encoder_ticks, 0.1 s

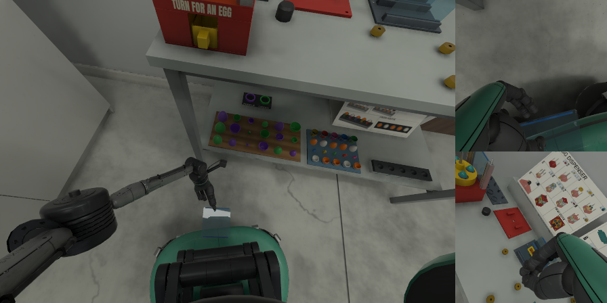R joints 145 75 -56 85 96 -116 1, 457 -440 1086, -1 0 -100, 96 26 0, 0, tips 15 43 124, 24 51 126, 7 51 125, -10 41 60, -22 41 55. L joints 58 11 -85 50 72 -65 53, 327 12 280, -87 -24 -43, -42 -11 90, 36, tips 15 -21 124, 23 -72 126, 6 -73 125, -10 -40 66, -21 -39 59. Torso joints 47. Base. Head -6 41. Camera 259 -9 1022, 39 -8 -92, -10 -99 5
3694,2901,1413,3016,3137,731,2059,0,15,43,124,24,51,126,7,51,125,-10,41,60,-22,41,55,2702,2168,1080,2615,2869,1309,2655,36,15,-21,124,23,-72,126,6,-73,125,-10,-40,66,-21,-39,59,47,0,0,2048,1979,2519

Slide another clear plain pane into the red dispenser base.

3693,2901,1412,3017,3137,732,2059,0,15,45,123,24,49,125,7,51,125,-10,41,60,-22,41,55,2689,2166,1075,2619,2860,1321,2664,37,15,-21,124,23,-73,126,6,-73,125,-10,-40,66,-21,-39,60,47,0,0,2048,1980,2519
